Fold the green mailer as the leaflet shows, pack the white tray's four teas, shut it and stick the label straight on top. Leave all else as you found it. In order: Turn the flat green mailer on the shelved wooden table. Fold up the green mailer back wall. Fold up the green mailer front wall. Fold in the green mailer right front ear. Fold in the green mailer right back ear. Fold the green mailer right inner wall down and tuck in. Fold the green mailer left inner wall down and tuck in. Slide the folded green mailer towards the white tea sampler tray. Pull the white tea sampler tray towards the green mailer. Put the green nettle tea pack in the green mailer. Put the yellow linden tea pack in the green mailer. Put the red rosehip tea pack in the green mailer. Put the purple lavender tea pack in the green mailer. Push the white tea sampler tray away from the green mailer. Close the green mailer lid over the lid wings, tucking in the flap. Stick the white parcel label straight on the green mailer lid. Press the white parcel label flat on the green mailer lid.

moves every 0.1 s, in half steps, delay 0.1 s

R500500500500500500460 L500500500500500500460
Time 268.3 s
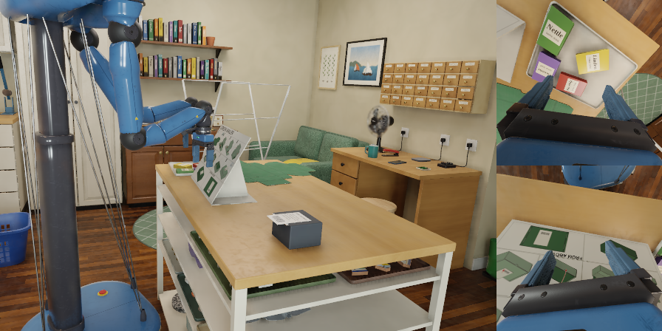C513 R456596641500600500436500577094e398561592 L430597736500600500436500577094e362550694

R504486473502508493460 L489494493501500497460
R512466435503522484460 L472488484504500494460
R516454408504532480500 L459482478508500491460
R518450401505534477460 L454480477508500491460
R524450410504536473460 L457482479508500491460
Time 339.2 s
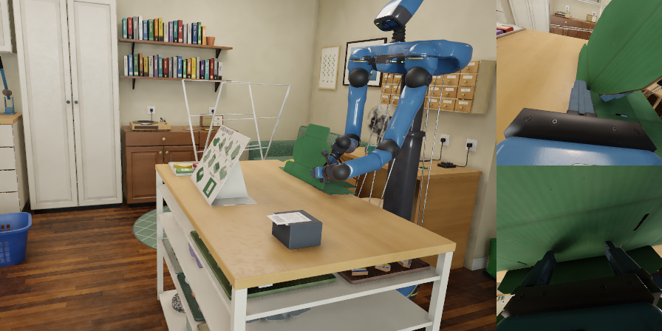C513 R590622705441577476535499407094e657586792 L582609681466525591594501535000e666576673

L512500504
L514502504
L516504503
L516504505
L516504505
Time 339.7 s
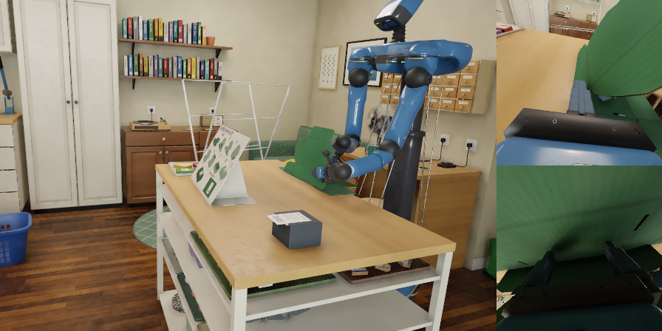C513 R591622705441577476536498407094e657586792 L584609682465525590594502535000e668578674

L516504505
L516506505503502497500
L511508503
L509508503
L509508503
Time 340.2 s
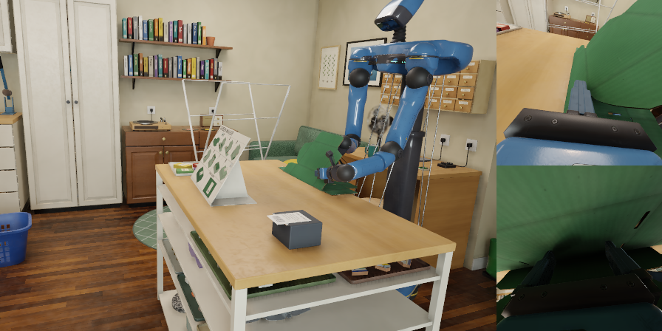C513 R591622705440577478534500406094e657586791 L587610683466524591594501535000e670579675

L509508501
L507508502
hold
hold
L474496486499498498500
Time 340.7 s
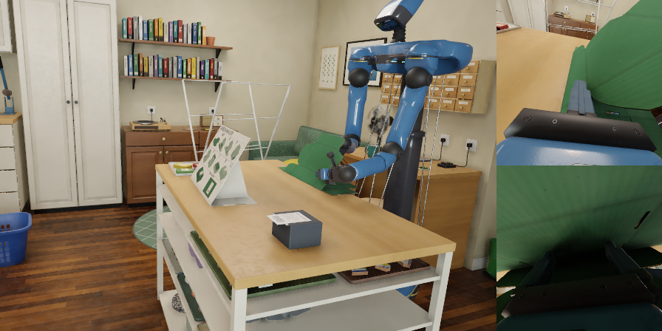C513 R591623705440577478534500406094e657586791 L589611684466524591594501535000e672579676

L445490468499496498500
L437504451492490496500
L449522443487484492500
L469526445487482481500
L482524453491482473500
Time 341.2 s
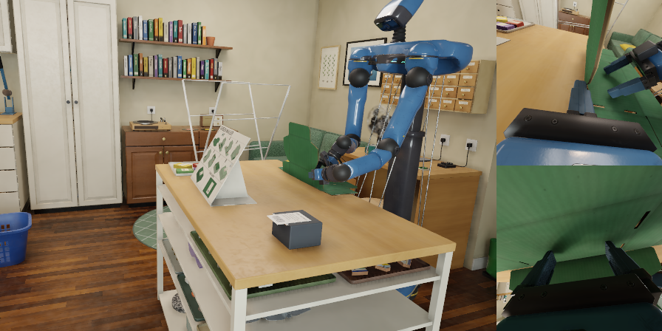C513 R591623705440577478534500406094e657586791 L577612673459531586590499544000e662573668

L490520463494486470500
L494518470497488467500
L495516472501488466500
L496516474502490468500
L497510484500494481500
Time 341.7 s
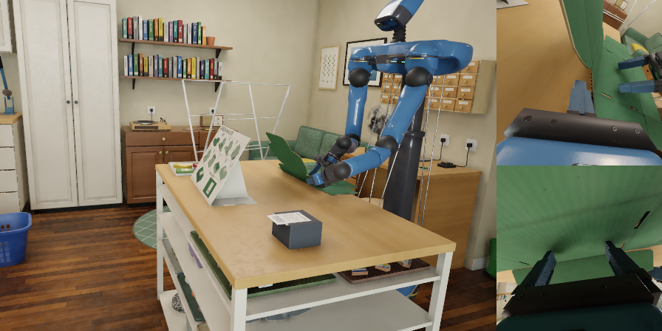C513 R591623705440577478534500406094e657586791 L575616664460544580581476554000e660571665

L498504494
L498502501499500498500
L498502501
L498500501500502500540
L506496504501504504540
